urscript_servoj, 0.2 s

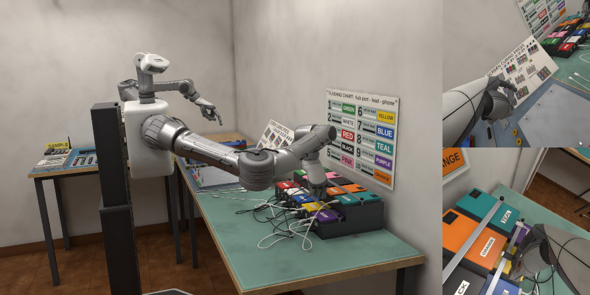R joints 51 63 -39 90 -114 101 -53, 627 -337 114, 14 45 -88, -6 -88 -46, 0, tips 18 43 122, 19 59 123, 7 48 68, -11 47 60. L joints 105 130 -99 131 -80 55 -173, 379 406 283, 0 0 -100, -97 23 0, 0, tips 27 -86 102, 31 -119 131, 6 -43 70, -10 -41 63. Torso joints 711. Base. Camera -4 -1508 633, 22 95 -24, 97 -24 -5
servoj([0.8861, 1.0926, -0.6859, 1.5659, -1.9831, 1.7565, -0.9297]) # right
rq_move(255) # right
set_thumb([0.018, 0.043, 0.122]) # right
set_index([0.019, 0.059, 0.123]) # right
set_middle([0.007, 0.048, 0.068]) # right
set_ring([-0.011, 0.047, 0.060]) # right
servoj([1.8251, 2.2764, -1.7272, 2.2893, -1.3911, 0.9522, -3.0112]) # left
rq_move(255) # left
set_thumb([0.027, -0.086, 0.102]) # left
set_index([0.031, -0.119, 0.131]) # left
set_middle([0.006, -0.043, 0.070]) # left
set_ring([-0.010, -0.041, 0.063]) # left
set_torso([0.711])
set_base([0.000, 0.000, 0.0000])

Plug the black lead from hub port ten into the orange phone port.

servoj([0.8925, 1.0847, -0.6902, 1.5476, -1.9887, 1.7529, -0.9392]) # right
rq_move(254) # right
set_thumb([0.019, 0.050, 0.120]) # right
set_index([0.020, 0.052, 0.120]) # right
servoj([1.8248, 2.2747, -1.7277, 2.2883, -1.3915, 0.9517, -3.0106]) # left
set_thumb([0.027, -0.085, 0.103]) # left
set_middle([0.006, -0.043, 0.069]) # left
set_base([0.000, 0.000, 0.0002])
